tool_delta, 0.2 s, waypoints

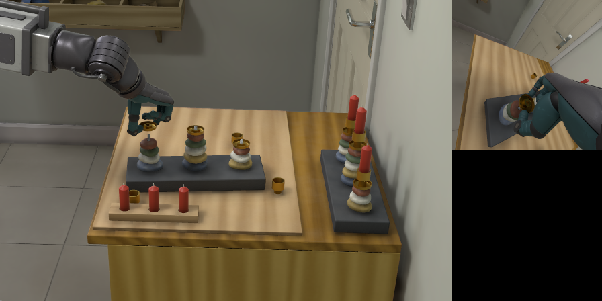R -146 733 1426, 0 100 1, 65 -1 76, 13, tips 18 25 104, 17 74 105, 7 32 73, -8 29 66, -17 31 59. Base. Camera 1667, 1 48 88, 100 -3 0

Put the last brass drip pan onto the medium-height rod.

R499499508501500500487t500503499i501496499m500500501r500500500l501500501 B500500500
